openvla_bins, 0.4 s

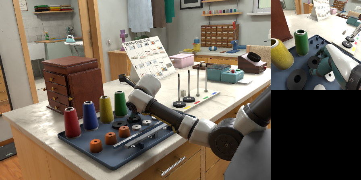R -6 111 1003, -37 82 43, 35 -30 89, 35, tips 15 11 124, 15 78 125, 6 43 71, -10 40 63, -21 39 57. Base. Camera 416, -7 -95 -29

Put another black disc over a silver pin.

125 90 116 128 128 128 52 128 129 128 128 128 128 128 128 126 128 128 126 128 128 126 128 128 128
